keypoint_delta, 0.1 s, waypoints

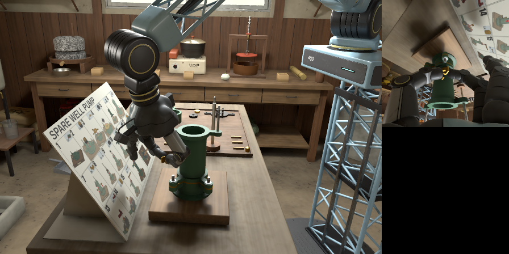R -51 358 675, 21 94 26, -74 -1 67, 7, tips 0 -17 158, 30 94 176, 0 14 160, -30 95 176. Base. Camera 1392, 1 37 93, 100 -2 0

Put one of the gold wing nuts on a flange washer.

R507526508494499502507499494t500505497i500500500m500492496r500500500 B499500500
